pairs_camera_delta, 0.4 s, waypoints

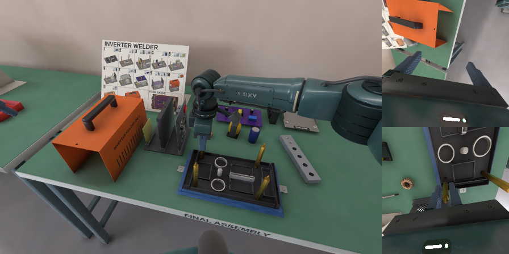R 39 54 574, 0 76 65, -17 64 -75, 20. L -377 22 328, 6 41 91, -26 89 -38, 110. Base. Head 6 41. Camera 1297, 0 -76 -65

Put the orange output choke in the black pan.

R: position x=+0 y=-59 z=-51 rotation rx=-0.1 ry=-0.1 rz=-0.1 | L: position x=+0 y=+0 z=+0 | base forward=+0 left=+0 turn_left=+0.0
